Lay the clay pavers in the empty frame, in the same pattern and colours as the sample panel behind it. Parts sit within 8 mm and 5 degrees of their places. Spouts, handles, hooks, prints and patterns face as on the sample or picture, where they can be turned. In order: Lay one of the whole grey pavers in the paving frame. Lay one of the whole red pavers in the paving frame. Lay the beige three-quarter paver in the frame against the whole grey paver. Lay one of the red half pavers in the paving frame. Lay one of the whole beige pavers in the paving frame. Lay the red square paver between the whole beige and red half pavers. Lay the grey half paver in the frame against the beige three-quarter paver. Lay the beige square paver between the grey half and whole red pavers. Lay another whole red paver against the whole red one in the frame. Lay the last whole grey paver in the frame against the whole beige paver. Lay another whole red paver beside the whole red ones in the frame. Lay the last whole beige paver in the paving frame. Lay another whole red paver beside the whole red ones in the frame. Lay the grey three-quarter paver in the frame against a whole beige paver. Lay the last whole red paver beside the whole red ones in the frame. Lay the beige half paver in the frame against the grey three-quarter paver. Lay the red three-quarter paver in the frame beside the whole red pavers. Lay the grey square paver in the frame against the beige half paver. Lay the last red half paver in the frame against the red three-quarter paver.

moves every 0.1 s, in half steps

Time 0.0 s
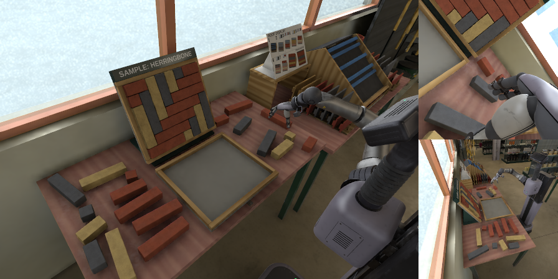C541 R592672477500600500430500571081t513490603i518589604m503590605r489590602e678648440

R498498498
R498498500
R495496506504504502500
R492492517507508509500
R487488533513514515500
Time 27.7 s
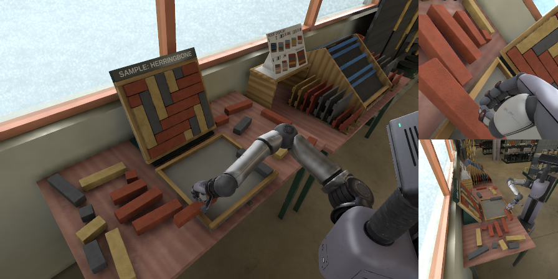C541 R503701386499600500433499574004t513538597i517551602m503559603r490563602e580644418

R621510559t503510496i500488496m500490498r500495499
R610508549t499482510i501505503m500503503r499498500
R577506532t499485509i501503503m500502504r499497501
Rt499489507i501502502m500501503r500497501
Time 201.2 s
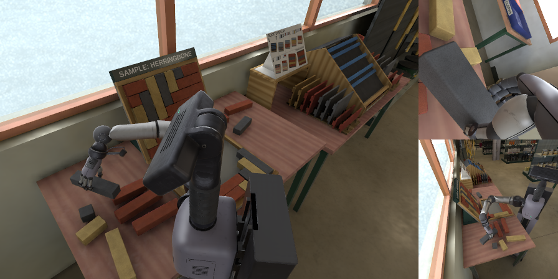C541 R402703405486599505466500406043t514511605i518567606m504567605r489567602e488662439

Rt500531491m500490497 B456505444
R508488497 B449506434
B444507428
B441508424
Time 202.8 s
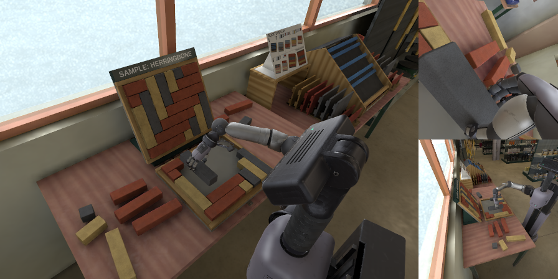C541 R501702431490599511426500433043t513511605i518566605m504567605r489567602e591662421

hold
hold
R500500496
R501510494
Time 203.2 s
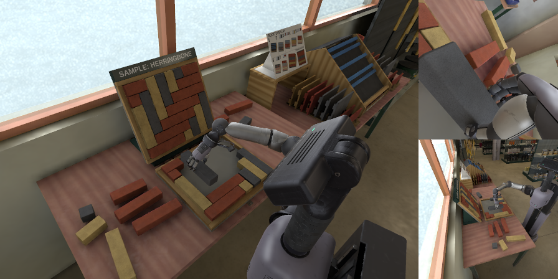C541 R501702431490599511426500433043t513511605i518566605m504567605r489567602e592662421

R503536494
R502558496
R502568496
R500564498
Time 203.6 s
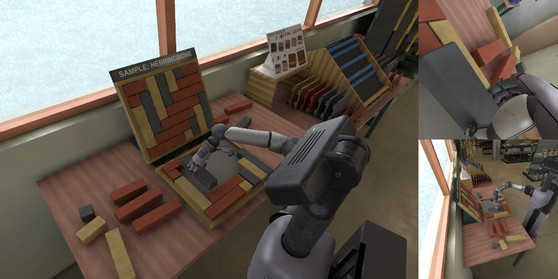C541 R502710431490599511426500433043t513511605i518566605m504567605r489567602e592663421

R500554496
R500540496
R500528496
R500514498
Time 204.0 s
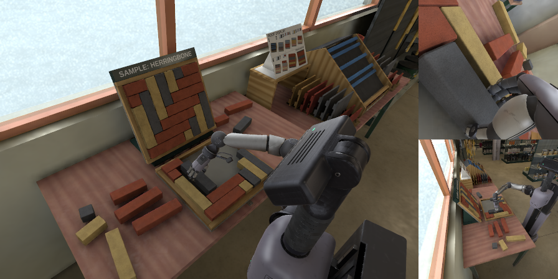C541 R501719431490599511426500433043t513511605i518566605m504567605r489567602e591665421

R500508498
R500504496
R500500496
hold
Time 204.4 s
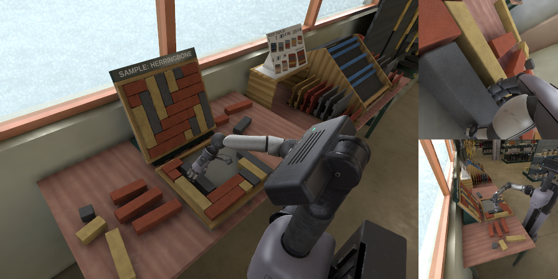C541 R501721431490599511426500433043t513511605i518566605m504567605r489567602e590666421

hold
hold
R502502498t500516498i500491499m500495499r500498500
Rt501500500i500499500m500499500r500499500
Rt500498500i500502500m500501500r500501500
